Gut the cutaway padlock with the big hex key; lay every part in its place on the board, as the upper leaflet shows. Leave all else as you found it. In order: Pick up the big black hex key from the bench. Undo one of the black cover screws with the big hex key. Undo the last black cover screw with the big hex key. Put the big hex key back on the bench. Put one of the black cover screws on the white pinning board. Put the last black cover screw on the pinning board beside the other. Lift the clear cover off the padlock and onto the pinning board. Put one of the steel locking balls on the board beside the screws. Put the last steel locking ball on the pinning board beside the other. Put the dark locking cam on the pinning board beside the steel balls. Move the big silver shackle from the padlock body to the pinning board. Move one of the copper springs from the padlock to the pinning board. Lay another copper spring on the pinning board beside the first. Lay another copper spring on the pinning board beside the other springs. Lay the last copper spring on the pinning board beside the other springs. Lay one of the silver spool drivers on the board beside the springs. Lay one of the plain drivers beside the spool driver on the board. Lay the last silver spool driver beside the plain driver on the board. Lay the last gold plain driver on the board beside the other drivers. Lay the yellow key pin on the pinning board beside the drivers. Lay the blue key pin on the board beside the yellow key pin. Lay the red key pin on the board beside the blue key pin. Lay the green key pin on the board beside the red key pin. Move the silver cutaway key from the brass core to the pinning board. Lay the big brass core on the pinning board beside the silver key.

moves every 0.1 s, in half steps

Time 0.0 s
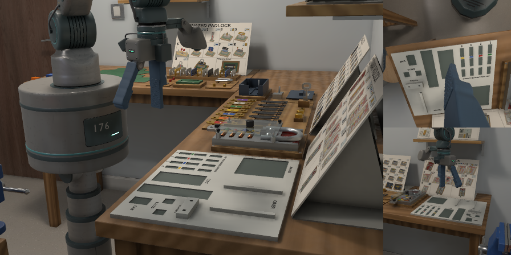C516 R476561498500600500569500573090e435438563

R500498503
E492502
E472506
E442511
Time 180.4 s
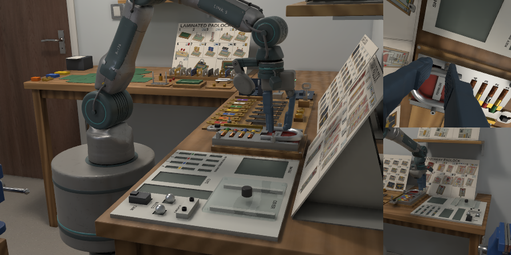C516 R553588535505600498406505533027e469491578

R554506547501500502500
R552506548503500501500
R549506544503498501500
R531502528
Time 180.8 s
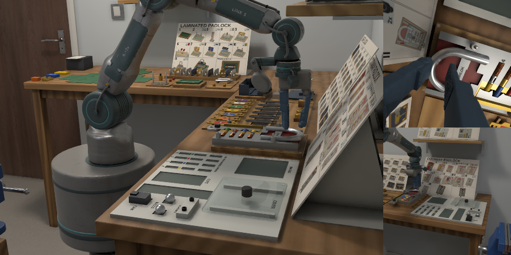C516 R565589545503600498406503533027e478495580

hold
hold
hold
hold
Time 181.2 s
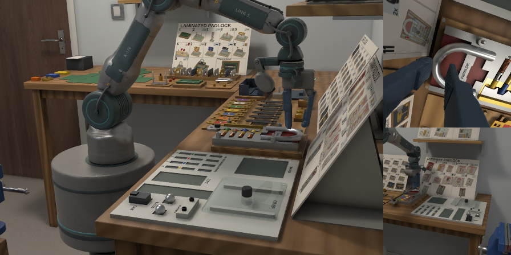C516 R566590546503600499405503532027e479496580

hold
hold
R497498499
hold
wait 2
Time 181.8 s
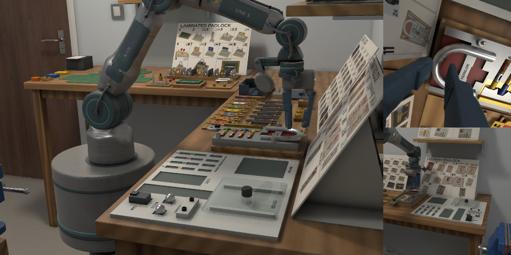C516 R566590546503600499405503532027e479496580

R500510500503502509500
R504520499506502517500
R506526498506500517500
R502522499505500513500
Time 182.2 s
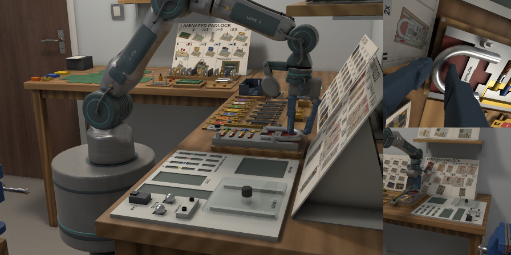C516 R567594546492600502406492533027e486501578

R500520500503500509500
R501518502503500508500
R499510503
R498502501501500502500
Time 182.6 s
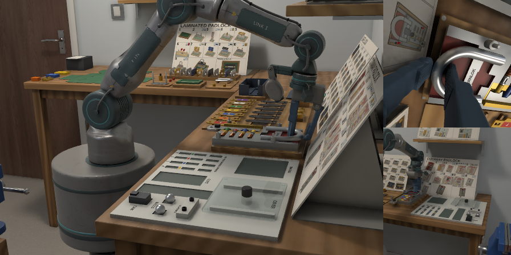C516 R567597546488599504407487533027e490504576

hold
hold
R498502501500500500474
hold
hold
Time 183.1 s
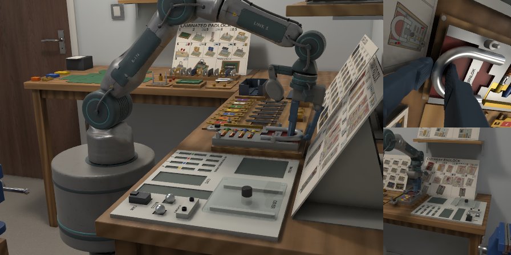C516 R567597546487599504407486533024e490505576

hold
hold
hold
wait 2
R496486501493500481500
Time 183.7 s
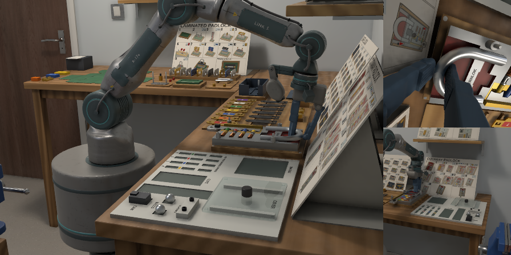C516 R568597546488599504407488533022e490505576

R498470501487500462500
R496458501484498453500
R493458505484498453500
R491460505484500455500
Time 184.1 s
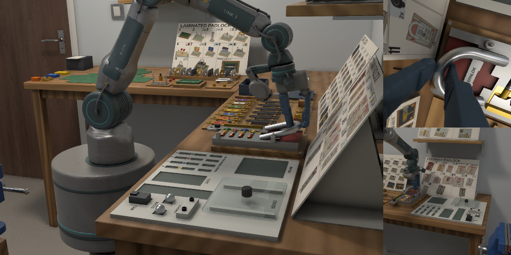C516 R568590546523597492409525533022e472492582

R487462505485500457500
R485462505483498457500
R483464506483498457500
R483462506488498464500
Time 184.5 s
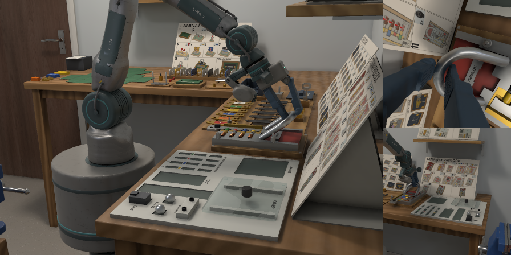C516 R565584547553583481422556527022e454484589

R485460505490500472500
R491456503492500484500
R494456502497500491500
R496468501
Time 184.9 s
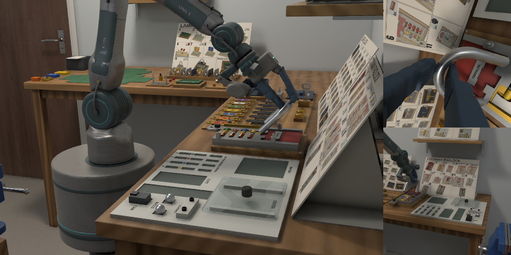C516 R563576547562575478429566525022e445482593

hold
hold
hold
R486494477
R476494453
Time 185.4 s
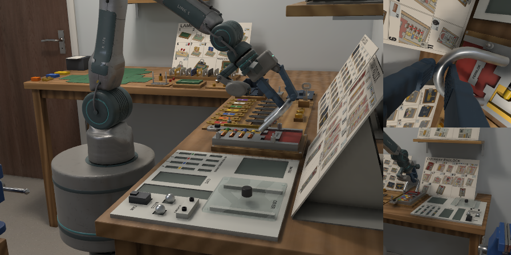C516 R563575546562575478429566525022e444482593

R471494445
R471496446
R471496446
R471496444
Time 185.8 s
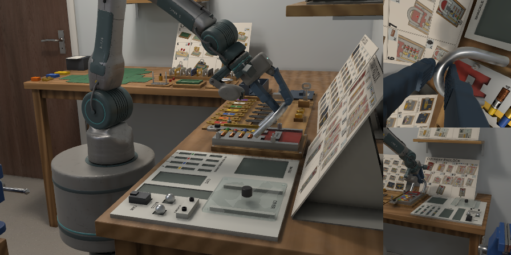C516 R557575533562575478429566525022e443482591

R471496446
R471498446
R471498446499500503500
R471498446
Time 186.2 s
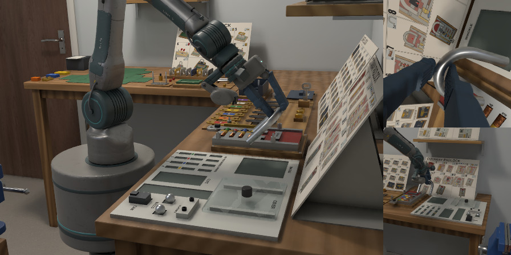C516 R551575521562575479429566525022e444483588

R472500448
R471506451
R472514459501502502500
R474520467501502504500
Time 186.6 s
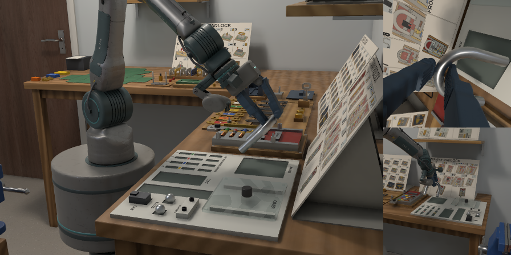C516 R545578510561576479428565525022e445483583

R478524472502500506500
R479526475
R485516488
R493502498
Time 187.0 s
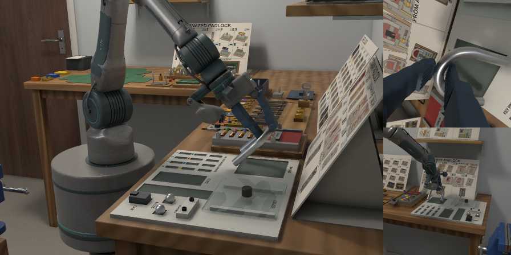C516 R541584505560578480427563526022e447484579

hold
hold
hold
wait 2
R497494505
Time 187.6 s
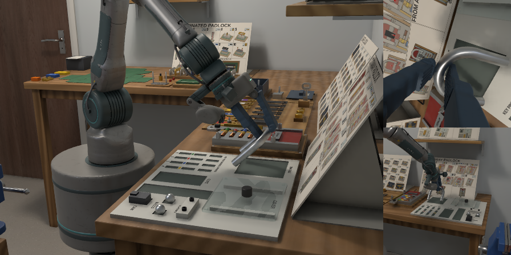C516 R541584505559578479427563526022e447484579

hold
hold
hold
R503514501504500511500
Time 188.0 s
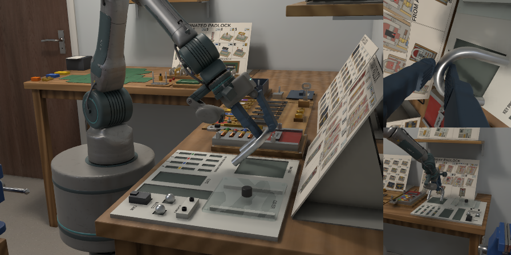C516 R541584505559578480426562526022e447484579

R506530500507500521500
R512532498510500530500
R512524498513500538500
R511522496514500542500
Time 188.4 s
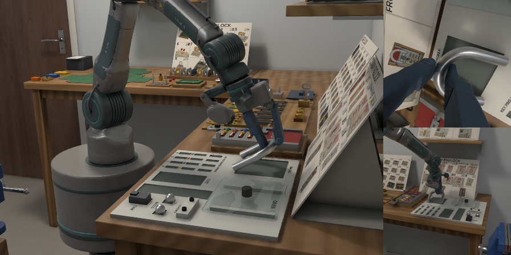C516 R544591504537592488413539530022e456488573

R511524496513500540500
R509526497513502540500
R508526499513500540500
R504522501512500536500
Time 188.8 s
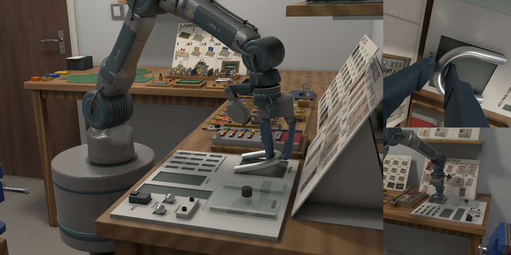C516 R546598503507600498406508533022e471497563

R503520503511500532500
R501516504510500528500
R501514504508500523500
R501506502504500511500
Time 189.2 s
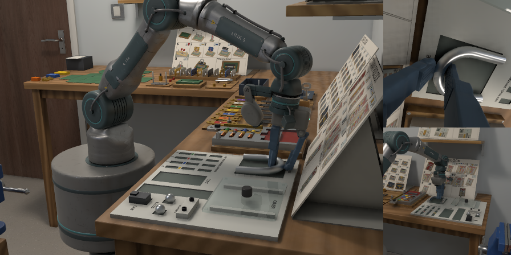C516 R547602503487599504407486533022e483507557

hold
hold
hold
R499500503500500500514
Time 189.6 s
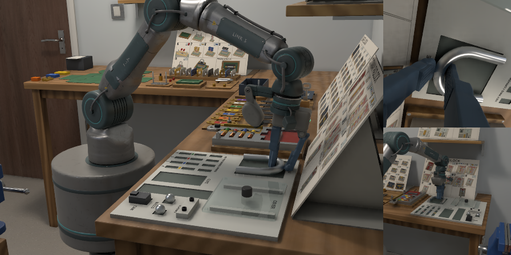C516 R547602503488599504407487533022e483507557

R499500503500500500506
hold
hold
hold
hold
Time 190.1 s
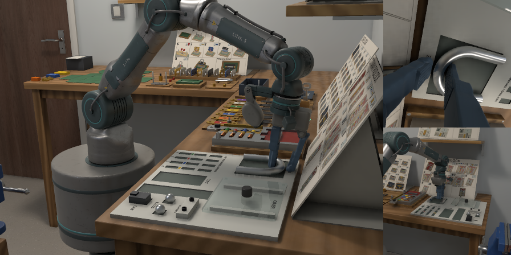C516 R547602503488599504407487533027e483508557

R499498503
R499486503
R497474503
R495466504
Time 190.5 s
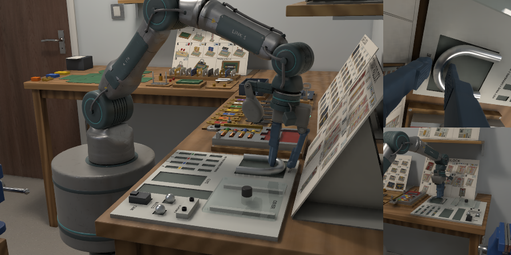C516 R546599503488599504407487533028e483507557

R495466504
R497478503
hold
hold
